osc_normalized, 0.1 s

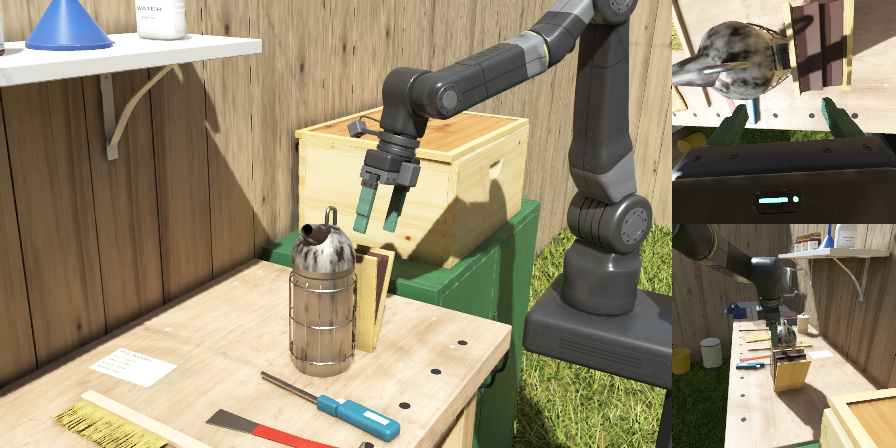R 355 416 222, 11 26 -96, -4 -96 -26, 91. Camera -159 1408 611, 48 -81 -33, -86 -52 2

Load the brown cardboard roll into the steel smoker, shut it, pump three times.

[-0.002, -0.087, -0.062, -0.019, -0.036, 0.034, -0.65]
